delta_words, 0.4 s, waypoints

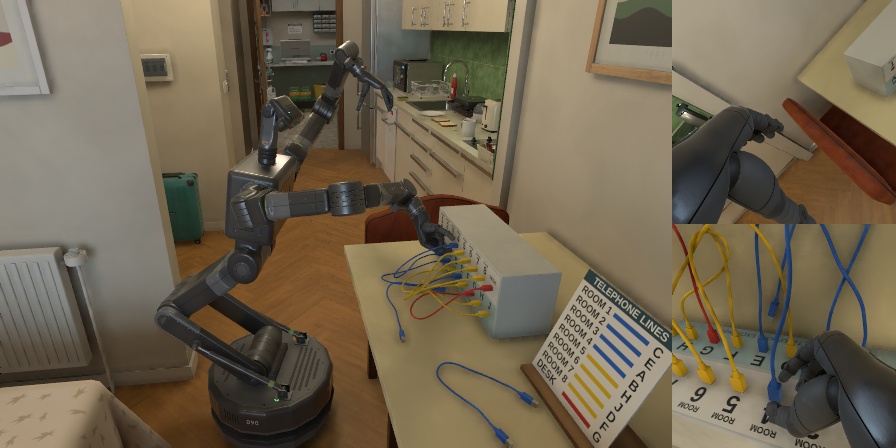R 342 629 1265, 82 13 -57, -16 99 -1, 13, tips 15 27 124, 15 67 125, 6 42 72, -10 41 65, -22 40 58. L 139 292 1750, 0 100 0, -99 0 15, 96, tips 15 12 123, 21 -106 124, 4 -106 125, -13 -107 122, -28 -104 102. Base. Camera 1557, -1 40 92, 100 2 0

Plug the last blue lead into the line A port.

R left 65 up 15 away 14 ccw 10 open 1t500500500i500500500m500501501r500500501l501500501 L right 0 tipaway 0 B500500500
